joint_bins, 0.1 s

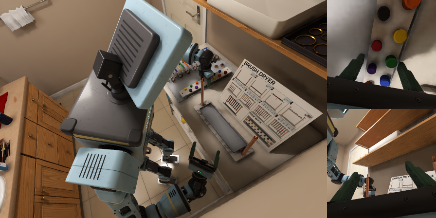R joints 18 29 -35 103 -9 58 -142, 356 -75 196, 18 71 68, 93 -35 13, 99. L joints 16 71 -12 109 68 -85 -124, 357 475 35, 0 0 -100, 56 -83 0, 72. Torso joints 476. Base. Camera 339 -307 906, -24 51 -82, 97 14 -20

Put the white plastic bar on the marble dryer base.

128 128 128 128 128 128 128 231 128 128 128 128 128 128 128 167 128 128 128 128
